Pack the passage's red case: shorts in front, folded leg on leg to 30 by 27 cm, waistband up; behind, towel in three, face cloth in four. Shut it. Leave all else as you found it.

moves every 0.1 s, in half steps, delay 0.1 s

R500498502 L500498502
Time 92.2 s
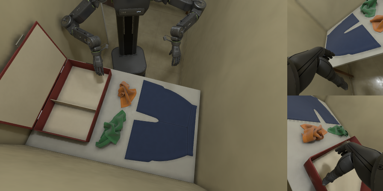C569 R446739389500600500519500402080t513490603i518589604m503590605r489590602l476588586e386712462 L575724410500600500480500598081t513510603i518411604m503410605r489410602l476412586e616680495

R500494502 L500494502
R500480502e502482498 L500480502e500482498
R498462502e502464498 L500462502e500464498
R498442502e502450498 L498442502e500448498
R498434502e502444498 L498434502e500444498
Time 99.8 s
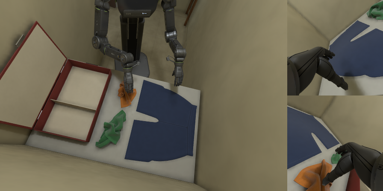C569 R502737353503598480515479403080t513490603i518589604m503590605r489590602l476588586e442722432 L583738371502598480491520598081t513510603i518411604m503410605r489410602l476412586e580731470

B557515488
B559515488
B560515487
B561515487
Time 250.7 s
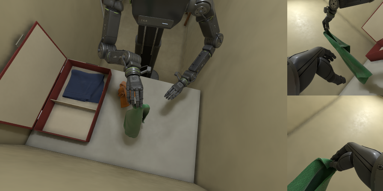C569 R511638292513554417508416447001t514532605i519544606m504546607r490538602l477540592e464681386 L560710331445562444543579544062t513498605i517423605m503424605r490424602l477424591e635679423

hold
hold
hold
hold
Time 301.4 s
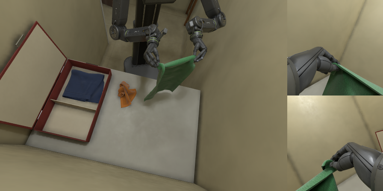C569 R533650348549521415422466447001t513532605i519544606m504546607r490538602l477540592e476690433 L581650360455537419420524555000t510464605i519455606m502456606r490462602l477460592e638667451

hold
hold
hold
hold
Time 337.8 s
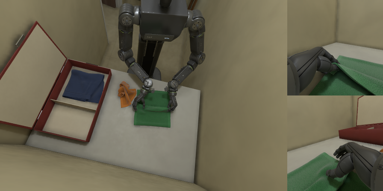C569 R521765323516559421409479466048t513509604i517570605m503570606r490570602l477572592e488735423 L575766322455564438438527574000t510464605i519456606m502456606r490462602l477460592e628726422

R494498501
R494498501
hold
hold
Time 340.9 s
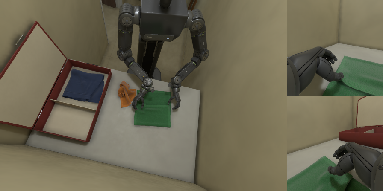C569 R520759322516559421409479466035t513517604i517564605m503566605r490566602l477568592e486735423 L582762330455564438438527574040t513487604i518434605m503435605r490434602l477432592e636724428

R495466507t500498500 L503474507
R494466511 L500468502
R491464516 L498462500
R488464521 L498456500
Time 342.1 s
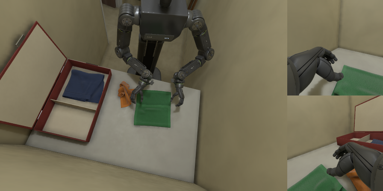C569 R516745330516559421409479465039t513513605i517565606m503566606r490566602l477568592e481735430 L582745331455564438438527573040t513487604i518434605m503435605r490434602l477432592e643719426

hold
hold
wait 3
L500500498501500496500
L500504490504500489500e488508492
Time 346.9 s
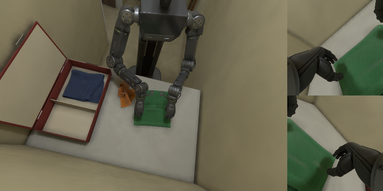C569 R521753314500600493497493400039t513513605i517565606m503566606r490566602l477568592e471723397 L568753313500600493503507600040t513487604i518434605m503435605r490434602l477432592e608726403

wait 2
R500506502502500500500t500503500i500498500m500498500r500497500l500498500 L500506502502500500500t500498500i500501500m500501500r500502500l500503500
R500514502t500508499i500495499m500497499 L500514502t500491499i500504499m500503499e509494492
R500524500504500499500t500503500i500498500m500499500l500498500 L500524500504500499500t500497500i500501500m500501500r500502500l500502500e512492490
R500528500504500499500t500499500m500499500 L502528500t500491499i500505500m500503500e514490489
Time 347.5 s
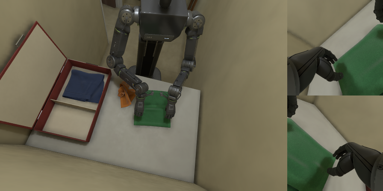C569 R521754314500600493497493400035t513516605i517563605m503564605r490564602l477566592e471723397 L568754313500600494503506600036t513485604i518436605m503436605r490435602l477434592e608726402

R500532500504500499500 L502532500504502499500t500503500i500500501m500500501
R500536500504502499500 L500536500504502501500
R500538500504502499500 L500538500504502501500t500505501m500499500
R500538500504502499500 L500538500504502501500
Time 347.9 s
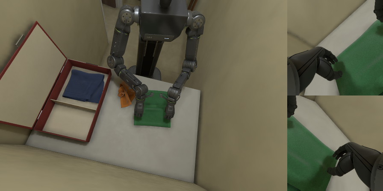C569 R521759314500600496496496400035t513516605i517563606m503563605r490563602l477566592e472723397 L569759312500600496504504600033t513482604i518438606m503437606r490436602l477435592e610725401

R500536500504500499500 L500536500506500499500
R500532500504500499500 L500534500
R500530500504500501500 L500530502504500499500
R500524500504502501500 L500526502
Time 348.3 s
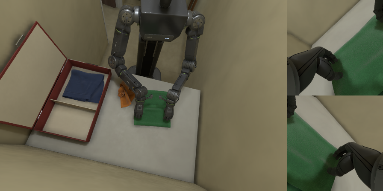C569 R521766314500600498496498400035t513515605i517563606m503563605r490563602l477566592e473724397 L569765312500600499504501600035t513485605i518437606m503436605r490436602l477435592e609725401

R500516502 L500516502
hold
hold
hold
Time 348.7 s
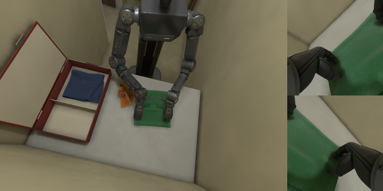C569 R521769314500600500495500400035t513515605i517563606m503563605r490563602l477566592e475724397 L569769312500600500504500600035t513485605i518437606m503436605r490436602l477435592e608725401

hold
L500500502
R500502502 L500504502
R500504502 L500506502
R500506502 L500508502
R500506502 L500506502
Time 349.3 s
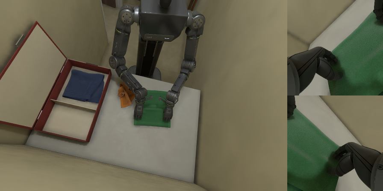C569 R521769314500600500495500400035t513515605i517563606m503563605r490563602l477566592e475724397 L569770312500600500504500600035t513485605i518437606m503436605r490436602l477435592e608725401

R500502502 L500504502
hold
R500498500 L500500502
Li500500499
R500500500
hold
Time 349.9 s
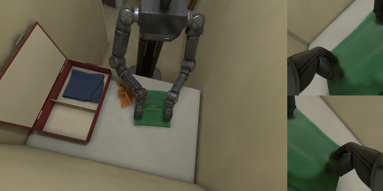C569 R521770314500600500495500400035t513515605i517563606m503563605r490563602l477566592e475724397 L569770312500600500504500600035t513485605i518437605m503437605r490436602l477435592e608725401

R500500502
Rm500501500 Lt500500499
hold
Lm500501500
hold
Ri501501500
Ri501501500 Lt500500501i500500501
Ri501501499
hold
Lm501500500
Rt500501500
hold
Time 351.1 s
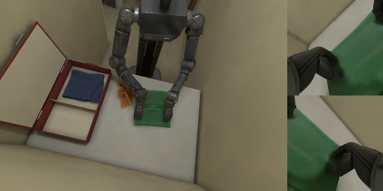C569 R521770314500600500495500400035t513515605i518564605m503563605r490563602l477566592e475724397 L569770312500600500504500600035t513484605i518437606m504437605r490436602l477435592e608725401

R500500498i499500501 L500500498
R499500494 L499500494
R500500492i499499501 L500500492t499500500m499500500
R500500490 L500500490
R500500490 L500500490i500499499
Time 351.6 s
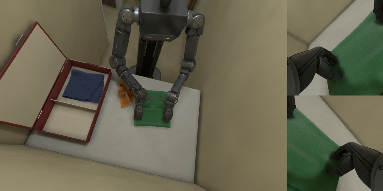C569 R521770313500600500495500400035t513516605i517563606m503563605r490563602l477566592e475724397 L569770311500600500504500600035t512485605i518437606m504437605r490436602l477435592e607725400

R498502490m499501500 L500500490m500499500
R498500490 L498500490i500498499
R498500490 L498500490t500500499i500498500
R500500490t500500499i501501499m500501500 L498500490
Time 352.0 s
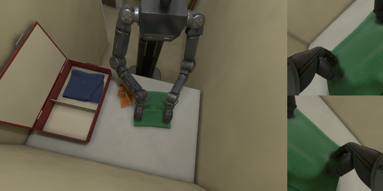C569 R521770311500600500495500400034t513516605i517562606m503563605r490563602l477566592e476723395 L569770310500600500504500600035t512485605i518437605m503437605r490436602l477435592e607724399

R500500490 L500500490t501499500
R500500490 L500500490t501499500i500499501
R500500490i500501500 L500500490r500502500l500502500
R500500490m501501500 L500500490t501494499i500502500m500501500r500506500l500505500
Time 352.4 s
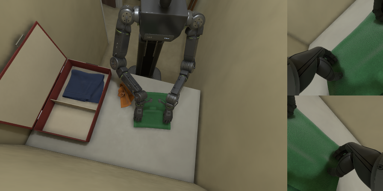C569 R521770309500600500495500400035t513515604i518563605m503563605r490563602l477566592e477723394 L568770308500600500504500600035t512485604i518436605m503437605r490436602l477435592e606723398

R500500490r500499500l500498500 L500500490t501492499i500503499m500502500l500505500
R500500490t500505500i500498500m500499500r500495500l500495500 L500500490t500494500i500502500
R500500490t501510499i500496500m500498500 L500500490t500498500m500501500r500502500l500503500
R498500490m500498500 L500500490m500501500r500502500
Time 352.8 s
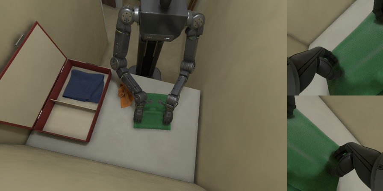C569 R521770307500600500495500400032t513517604i518562605m503562605r490561602l477562592e478722393 L568770306500600500504500600027t513479604i518439605m503439605r490442602l477440592e605722396

R499500492m500498500r500497500l500497500 L498500490i500501500r500503500l500503500
R499500494t500501500i500499500r500497500l500497500 L499500494
Rt499499501l500497500 Lt500500501
Rt499498501m500500501r500498500l500498500 Li500499500
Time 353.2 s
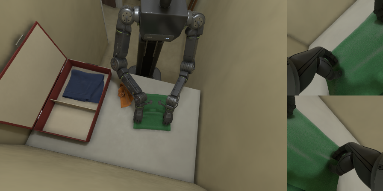C569 R521770306500600500495500400023t513523603i518559605m503559604r490557602l477559592e479721392 L568770304500600500504500600027t513480604i517440605m503441605r490445602l477443592e604722395

Rl500498500
Rm500500501r500498500 Li500500501m500501501r500501500l500501500
Rt500499500l500498500
Li500501500r500502500l500502500
Lt500498500i500501500m500502500r500502500l500502500
Rt500499500 Ll500502500
L500502502i500501500
Ri500500501 Lr500501500l500501500
R500496502t500498501i500501501l500501500 L500498502r500499500l500499500
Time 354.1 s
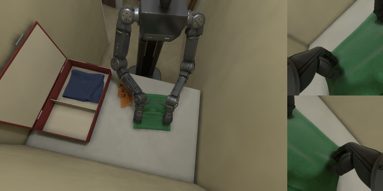C569 R521770306500600500495500400024t513521604i518558605m503559605r490554602l476555592e479721392 L568770304500600500504500600025t513479605i517441606m503442605r490447602l477446592e604721395

R500490500t500496500i500503500m500503500r500505501l500505500 L500490500t500502500i500498500m500497500r500494500l500494501
R500482498t500493500i500506500m500506500r500510500l500510500 L500482500t500506500i500494500m500493500r500489500l500489500
R499478496t500493500i500506500m500506500r500510500l500511500 L501478496t500507500i500494500m500492500r500488500l500489500
R499478492r500507500 L500478492l500492499
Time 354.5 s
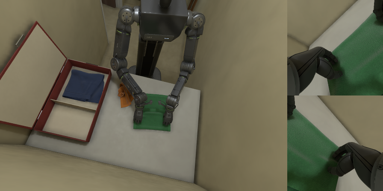C569 R521769305500600500495500400033t513517604i518562605m503563605r490561602l476562592e479721392 L568769304500600500504500600032t513483605i517438606m503438605r490440602l477438592e604721394

R500484488i500502500m500502500 L500482488i500498500m500498500
R500488478 L499488482
R500494469 L499494472
R499496464 L498498468
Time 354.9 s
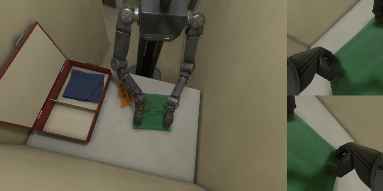C569 R521766303500600500495500400039t513513604i518565605m503565605r490566602l476568592e479720390 L568766301500600500504500600039t513486605i517435606m503435605r490434602l476432591e604720393

R499496464 L497496464
R498498468 L498498470
R497500476 L499500476500500500500
R499506484 L499506484
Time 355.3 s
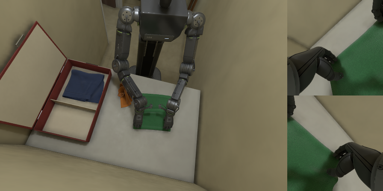C569 R520766297500600501495501400040t513513604i518565605m503565605r490566602l476568592e482717386 L568767296500600500504500600039t513486605i517435606m503435605r490434602l476432591e601717388

R500512490498500498500 L500512490500502500500
R501514494 L501514496
R500510498
hold
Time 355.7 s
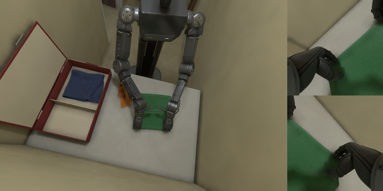C569 R520768295500600500495500400040t513513604i518565605m503565605r490566602l476568592e484716384 L568769294500600500505500600039t513486605i517435606m503435605r490434602l476432591e599715386

hold
hold
hold
R500504502 L500504502
R500510502 L500510502
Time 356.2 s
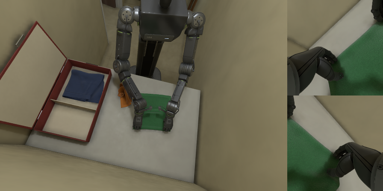C569 R520769295500600500495500400040t513513604i518565605m503565605r490566602l476568592e484716384 L568769294500600500505500600039t513486605i517435606m503435605r490434602l476432591e599715386

R500514502 L500514502
R500516502 L498516502
R500514502 L498516502
L500512502t500500499
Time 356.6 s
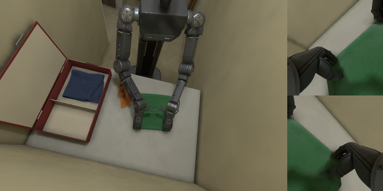C569 R520771295501600499495500400039t513513604i518565605m503565605r490566602l476568592e485716384 L568771293500600500505500600039t513487605i517435605m503435605r490434602l476432591e598714385

R500508502 L500508502502500500500
L500506502
R500506502
Rt500500501 L500508502
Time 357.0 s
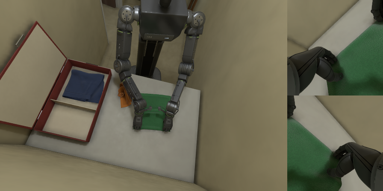C569 R520771295501600499495499400039t512513604i518565605m503565605r490566602l476568592e485716384 L568771293500600500505500600039t512487604i517435605m503435605r490434602l476432591e597714385

R498506502 Li501499500m500499501
hold
Rm500501501 L501506504i501498500
Rr500501499 Lt500499501
hold
Lm500498500
Rr500500501
Rt501500500i500501501r500500501
hold
Rt501500500 Li500499500
R500506502t500506499i500494499m500495500r500495500l501495500 Lt500495500i500505500m500504501r500505500l500507500
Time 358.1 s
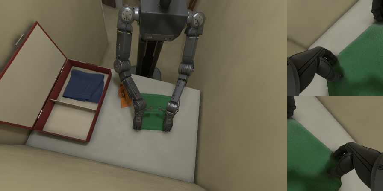C569 R520771295501600499495499400039t513513605i518565606m503565605r490566602l476568592e485716384 L568771294500600500505500600039t513486605i518434605m503434605r490434602l476432591e598714385

Ri500493499 Lm500504500
Rt500505500m500495500r500495500 Lm500505500r500505500l500506500
Rt500504500i500495500m500495500r500495500l500496500 Lt500494500i500505500m500505500r500505500l500506500
Rt500504500i500496500m500495500r500495500l500496500 Li500505500m500505500r500505500l500506500
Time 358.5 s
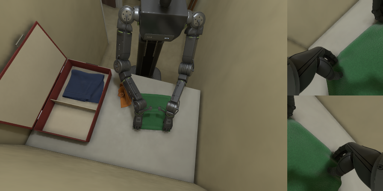C569 R520771294501600499495499400031t512517605i518560605m503561605r490561602l477563592e485716384 L568771293500600500505500600033t512484605i518438605m503438605r490439602l476439591e598714385

Rt500505500i500496500m500495500r500494500l500496500 Lt500494499i500505500m500505500r500505500
R498506502t500505500i500495500m500495500r500494500l500495500 Lt500493499i500505500m500505500r500505500l501505500
Rt500506500i500495500m500495500r500494500l500495500 Lt501493499i500505500m500505500r500505500l501505500
Rt500506500i500495500m500495500r500494500l500495500 Li500506500m500505500r500505500l500505500
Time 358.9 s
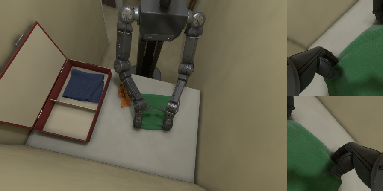C569 R520771295501600499495499400023t512519605i518556605m503555605r490554602l477557592e485716384 L568771293500600500505500600023t512479605i518443606m503444605r490445602l477446591e598714385

Rt500507500i500495500m500495500r500494500l500495500 Lt500495500i500506500m500505500r500505500l500504500
Rt500507499i500494500m500495500r500494500l500495500 Li500506500m500505500r500505500l500504500
Rt500508499i500494500m500495500r500494499l500495500 Lt500495500i500507499m500505500r500505500l500504500
R498506502t500508499i500493499m500495500r500494499l500495500 Lt500494500i500507499m500505500r500506500l500505500
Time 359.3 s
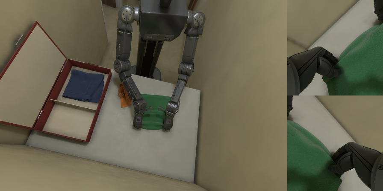C569 R520770295501600499495499400014t512523605i518551606m503550605r490547603l477551592e485716384 L568771293500600500505500600015t512476605i518449606m503449605r490451602l477452592e598714385

Rt500504499i500492499m500495500r500494499l500494500 L501506504t500493499i500507499m500505500r500506500l500505500
Rt501502499i500492499m500494499r500495500l500494500 Lt500498500i500506500m500505500r500506500l500505500
Ri500492499m500494499r500495500l500494500 Li500502499m500506499r500506499l500505500
Ri500492498m500494499l500495500 L501508504m500506499r500505499
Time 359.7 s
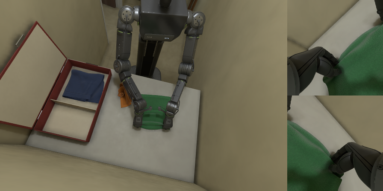C569 R520770294501600499495499400010t512523605i518546606m503546606r489541602l477544592e485716384 L568770293500600500505500600011t512476606i518453607m503453606r489458603l477458592e598714385

R499504504m500494500 Lm500506499
Ri499497499m500494499 Lt501488497i499506499m500502499r500501500l500499500
R499506504t502519495i498491496m501496497 L501506504t503474491i499513496m501505497
Rt503532488i497484492m501493495 Lt505462482i498520491m501509494l500499500
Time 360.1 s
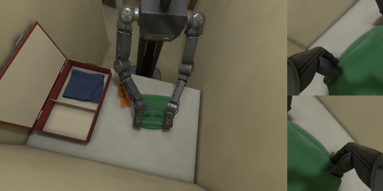C569 R520770294501600499495499400008t512521605i518542606m503542606r489539602l476540592e485716384 L567770293500600500505500600009t512476605i518453606m503455606r489460603l477460592e598714385

Rt505541480i497478489m502490494 Lt506460479i498521489m501511494
L501506504t505462479l500501500
Rt506539480 Lr500501499
Rt506540480i496479488m503490495 L501508504t505462479r500502499
Li498521490m500511495
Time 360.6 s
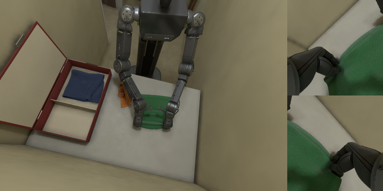C569 R520771295501600500495500400004t512524605i518541605m502540605r489539602l476540592e485716384 L568770293500600500505500600004t513472605i518455605m504456605r489460603l477459592e598714385

Rm503489495
Rt506540479 L501506504
Ri496478488 Lt505461478i498522489
Rt506541479m502489494 Lm503510495
R500506502
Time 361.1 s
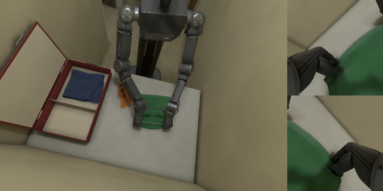C569 R520770295500600500495500400003t512525605i518541605m503540606r489539602l476540592e485716384 L568770293500600500505500600003t513472605i518455606m501457605r489461602l477460592e598714385

L500508502
Lm503510495
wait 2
Rm501488493 L501506504
hold
R500504500
L501508504i497522489
R500506502
R500506502
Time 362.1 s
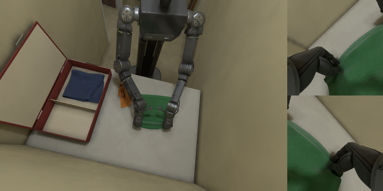C569 R520770295500600500495500400003t512525605i518541605m503540606r489539602l476540592e485716384 L568770293500600500505500600003t513472605i518456606m502457605r489461602l477460592e598714385

hold
hold
R500504502
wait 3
R500500502 L501502504
R500488500e502482498 L501490504e498484498
R500470500e502464498 L501472504e498466498
R500448502e502450498 L501450504e498450498
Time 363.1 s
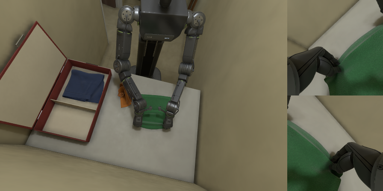C569 R520770295500600500495500400003t512525605i518541605m503541606r489539602l476540592e485716384 L568770293500600501505499600003t513472605i518456606m501457605r489461602l477460592e598714385

R501432504e500442498 L499432504m503511495e500442498
R499430504e500440498 L499432504e500440498
R499436504e502440498 L500436502e499440496
R498444502e504442497 L500442502e497440496
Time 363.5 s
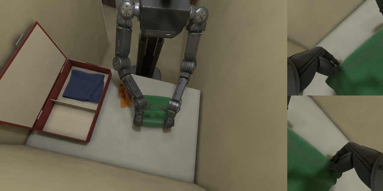C569 R520760295500600500495500400003t512525605i518541605m503541606r489539602l476540592e484707384 L568760294500600501505499600003t513472605i518456606m501458605r489461602l477460592e598706386

R500450502e506442497 L500450502i497523489e495440497
R500464502e509448496 L500464502e493448495
Lt504460478
Lm503511494
